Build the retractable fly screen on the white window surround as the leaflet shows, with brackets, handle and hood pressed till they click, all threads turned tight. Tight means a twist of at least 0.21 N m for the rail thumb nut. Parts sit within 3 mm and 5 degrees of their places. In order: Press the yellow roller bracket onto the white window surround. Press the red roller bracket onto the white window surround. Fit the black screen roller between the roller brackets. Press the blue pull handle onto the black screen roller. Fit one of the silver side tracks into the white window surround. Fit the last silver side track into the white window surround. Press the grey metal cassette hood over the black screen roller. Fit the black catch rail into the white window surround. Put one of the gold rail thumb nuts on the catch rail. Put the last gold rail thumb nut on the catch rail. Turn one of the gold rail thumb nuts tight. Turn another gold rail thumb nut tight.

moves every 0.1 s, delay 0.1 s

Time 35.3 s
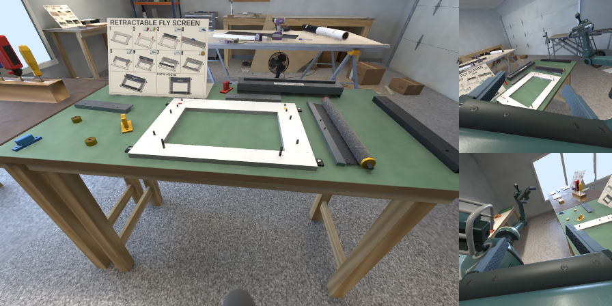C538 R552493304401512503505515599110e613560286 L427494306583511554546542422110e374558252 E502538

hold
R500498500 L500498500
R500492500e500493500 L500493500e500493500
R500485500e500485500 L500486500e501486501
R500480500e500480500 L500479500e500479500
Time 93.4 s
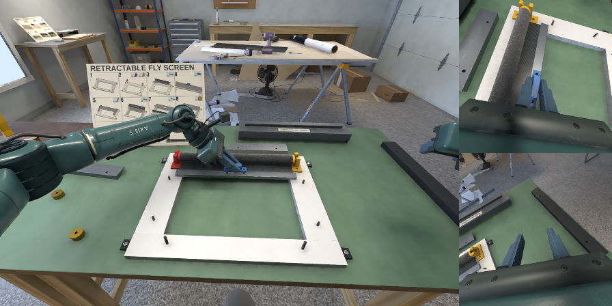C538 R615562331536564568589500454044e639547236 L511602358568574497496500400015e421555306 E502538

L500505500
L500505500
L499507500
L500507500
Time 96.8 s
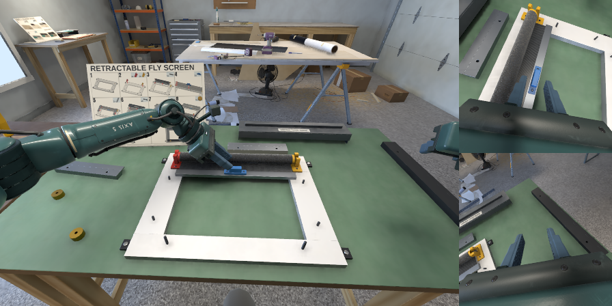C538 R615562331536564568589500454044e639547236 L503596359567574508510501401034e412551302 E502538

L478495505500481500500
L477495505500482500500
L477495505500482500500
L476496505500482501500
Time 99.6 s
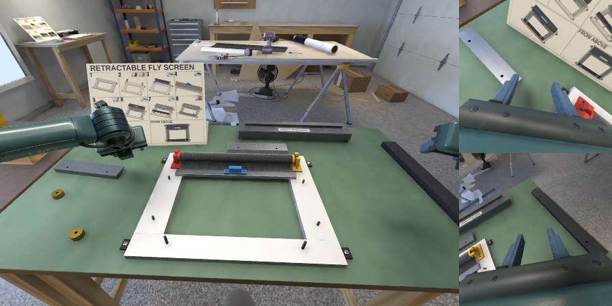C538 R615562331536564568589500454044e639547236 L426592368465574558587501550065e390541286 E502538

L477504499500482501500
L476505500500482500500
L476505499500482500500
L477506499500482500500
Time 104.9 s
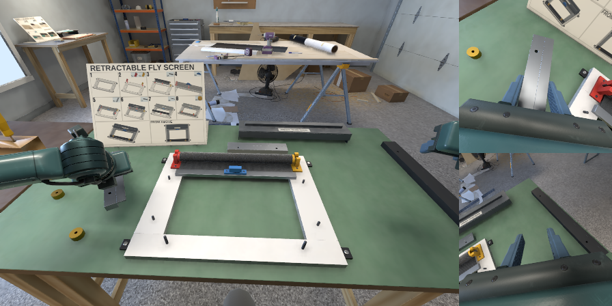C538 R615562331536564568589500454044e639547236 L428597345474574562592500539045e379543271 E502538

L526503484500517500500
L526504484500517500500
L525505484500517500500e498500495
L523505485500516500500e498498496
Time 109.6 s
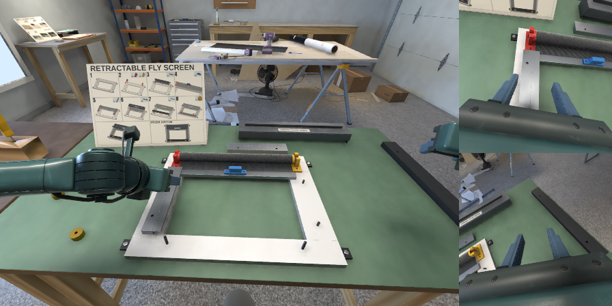C538 R615562331536564568589500454044e639547236 L464591340517573566597500475064e384541278 E502538

L510483515500516500500
L512489519500516500500
L514495523500516500500
L514500524500516499500
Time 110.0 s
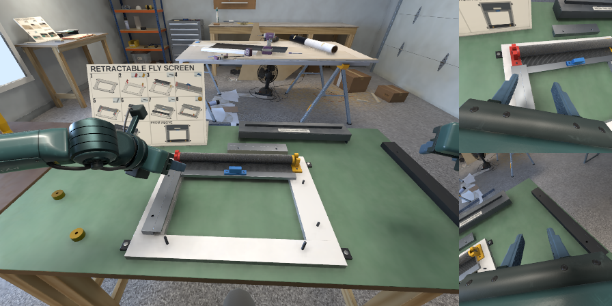C538 R615563331536564568589500454044e639547236 L468586347530574561589500455064e384538279 E502538

L512502522500515499500
L509502518500512500500
L507502513501508500500
L504501507501505500500
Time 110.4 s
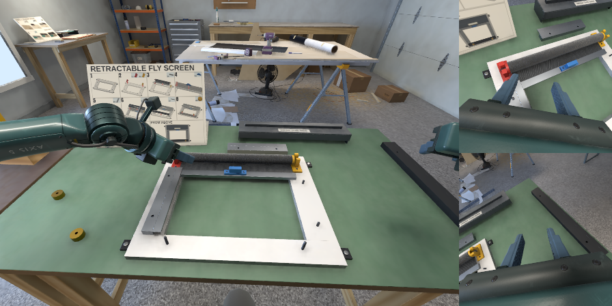C538 R615563331536564568589500454044e639547236 L474587356543573553578500437064e388538284 E502538

hold
hold
hold
L500500500
B501500498
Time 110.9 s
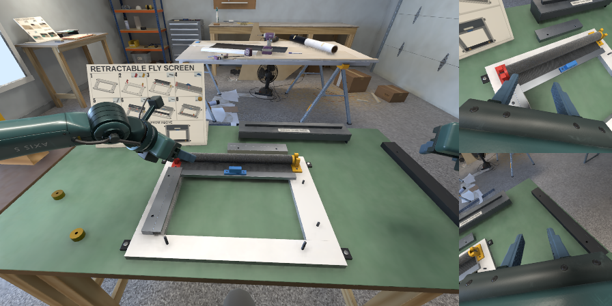C538 R615563331536564568589500454044e639547236 L474587357544573552577500436064e389538284 E502538

B508501487
B518502470
B528503454
B534503444
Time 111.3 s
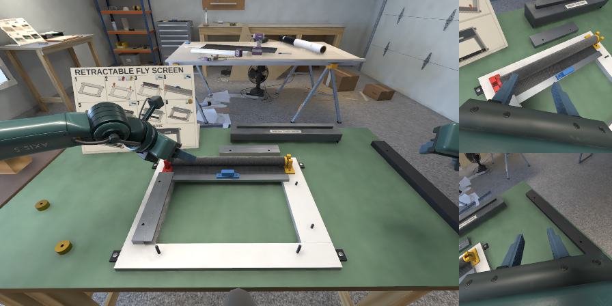C538 R615562331536564568589500454044e639547236 L474587357544573552577500436064e389539284 E502538

B535503441
B532502445
B525502456
B516502473
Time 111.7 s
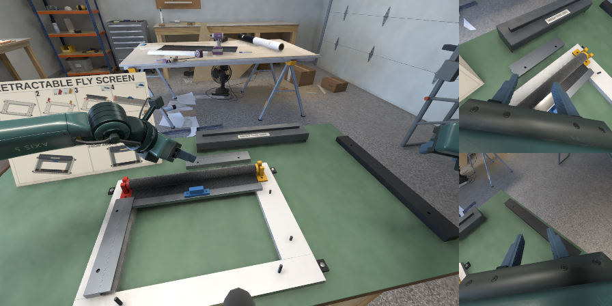C538 R615563331535564568589500454044e639547235 L474587357544573552577500436064e388538284 E502538

B505501490
hold
hold
hold
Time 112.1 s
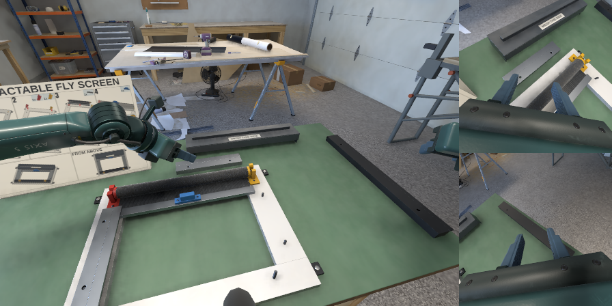C538 R615562331536564568589500454044e639547236 L474587357544573552577500436064e389539285 E502538

hold
hold
L504498507500505500500
L509497516500510500500
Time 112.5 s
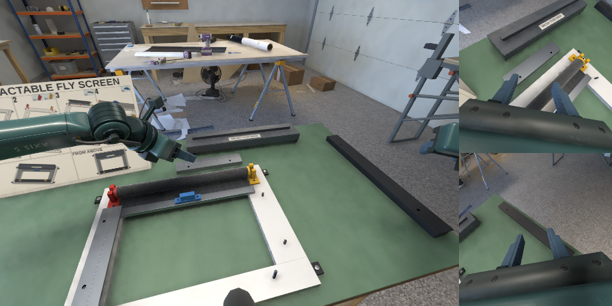C538 R615562331536564568589500454044e639547236 L475586358545573551575500434064e389538285 E502538

L514497522500514500500
L515498525500516500503
L514503525500517500500
L512509521500517500500
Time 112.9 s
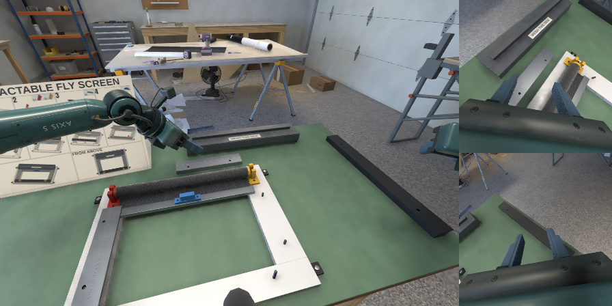C538 R615563331536564568589500454044e639547236 L481586369555574539557500418067e397541293 E502538

L510517516500517500500
L508523511501517500500
L506527507501516500500
L504527505501515500500
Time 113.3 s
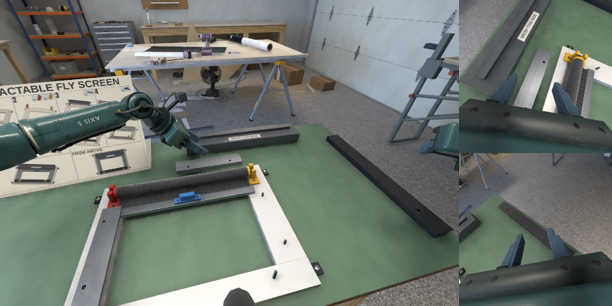C538 R615563331536564568589500454044e639547236 L484596374564574523535499406067e406549299 E502538

L503522504501512501500
L502515503500508501500
hold
L500502500
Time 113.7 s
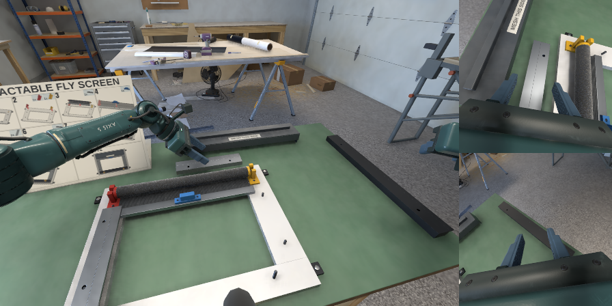C538 R615563331536564568589500454044e639547236 L485603375565574514522499402067e412554302 E502538

L500500500501500500500
hold
L500500500500500500500
L501502500
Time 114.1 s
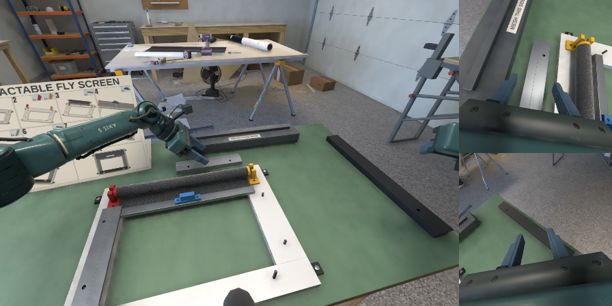C538 R615563331536564568589500454044e639547236 L485603375565574515522500402067e412554302 E502538

L505510500
L510520501499500501500
L510522501
L507518501
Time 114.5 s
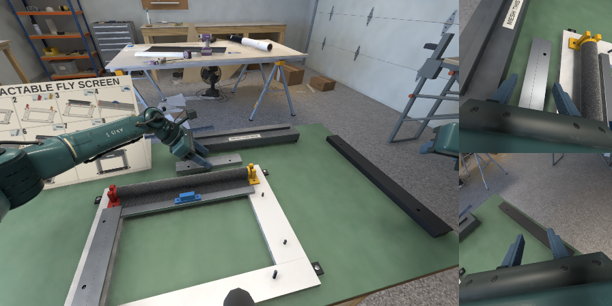C538 R615563331536564568589500454044e639547236 L489610375565575514522499402067e416557303 E502538

L503509501
hold
L501501500
L501501500500500500460
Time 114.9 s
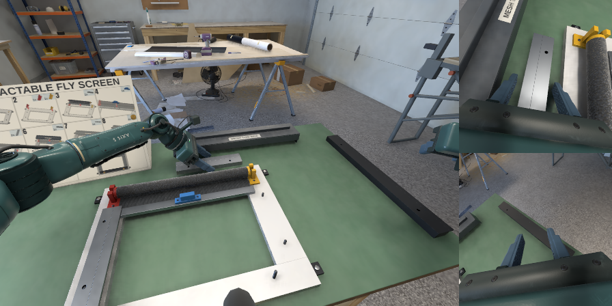C538 R615563331536564568589500454044e639547236 L490612376565575514522499402067e417558303 E502538

L501501500500500500460
L500501500500500500460
L501501499500500500460
L501501499500500500460
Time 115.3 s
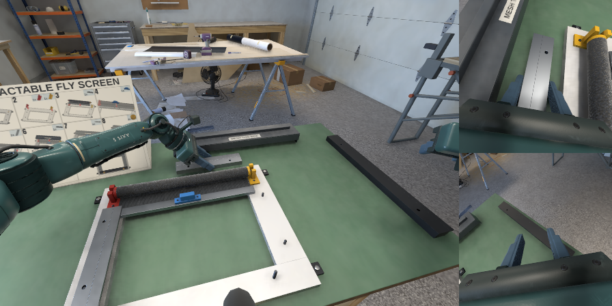C538 R615563331536564568589500454044e639547236 L490612376565575515522500403045e417558303 E502538

L500501500500500500490
L500501500500500500490
L500501500500500500490
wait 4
L503487496500499500500
L508473492500497500500
L514464485500495500500e486474498
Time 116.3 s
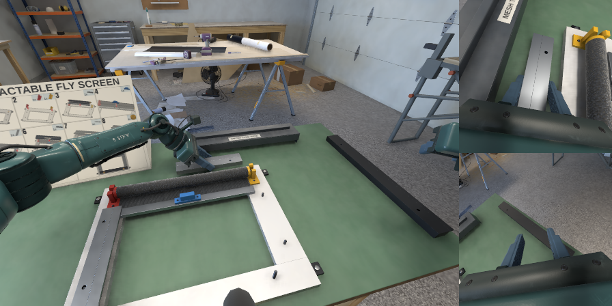C538 R615563331536564568589500454044e639547235 L491608374565575516524500403045e414555302 E502538

L521464477499493500500e486470497
L526467473499491500500e491473498
L529472470500491500500
L531480467500491500500
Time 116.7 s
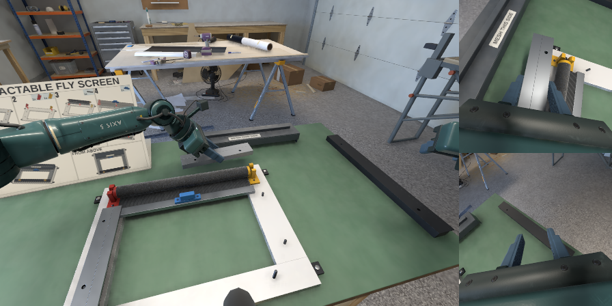C538 R615563331536564568589500454044e639547235 L501594364562575523535500406045e410543302 E502538

L533489464500491500500
L535496463499491500500
L535499463499491500500
L534500464500491500500
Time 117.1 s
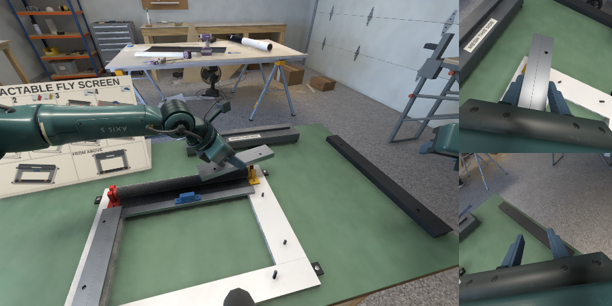C538 R615563331536564568589500454044e639547236 L514589350559575530546500411045e413536303 E502538

L534501463500491500500
L534503463499491500500
L534505463499491500500
L532507465500491500500
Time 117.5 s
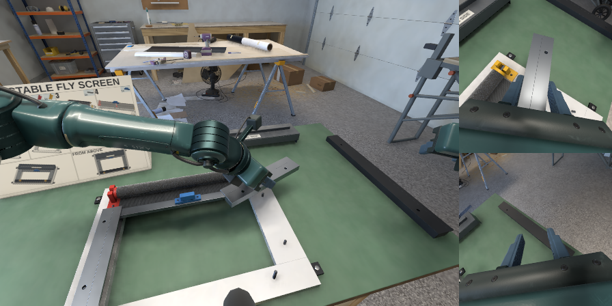C538 R615563331536564568589500454044e639547236 L531590331553575539558500419045e429534309 E502538

L530507468500492499500
L523506474500494499500
L515505482500496500500
L508503491500498500500
